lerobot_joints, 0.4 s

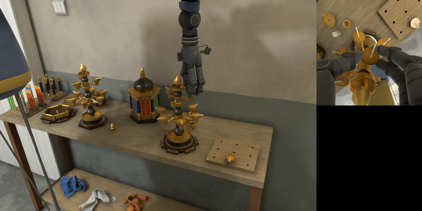R joints 100 40 -123 109 -63 -2 -84, 703 -249 248, 1 -1 -100, -50 -87 1, 25, tips 0 -24 176, 15 23 177, -15 23 178. Torso joints 910. Camera -69 -799 643, 65 62 -44, 67 -74 -6
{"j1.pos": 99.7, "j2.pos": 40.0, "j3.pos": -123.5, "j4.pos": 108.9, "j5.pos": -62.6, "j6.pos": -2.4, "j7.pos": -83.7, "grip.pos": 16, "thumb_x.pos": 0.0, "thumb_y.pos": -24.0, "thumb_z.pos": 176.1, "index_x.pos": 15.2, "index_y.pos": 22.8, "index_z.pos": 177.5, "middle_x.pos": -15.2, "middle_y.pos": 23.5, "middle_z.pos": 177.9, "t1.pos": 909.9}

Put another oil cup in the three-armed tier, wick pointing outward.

{"j1.pos": 99.3, "j2.pos": 39.9, "j3.pos": -123.6, "j4.pos": 108.7, "j5.pos": -62.3, "j6.pos": -2.8, "j7.pos": -83.9, "grip.pos": 6, "thumb_x.pos": 0.0, "thumb_y.pos": -10.0, "thumb_z.pos": 171.2, "index_x.pos": 15.2, "index_y.pos": 12.2, "index_z.pos": 174.3, "middle_x.pos": -15.2, "middle_y.pos": 11.8, "middle_z.pos": 174.3, "t1.pos": 909.9}
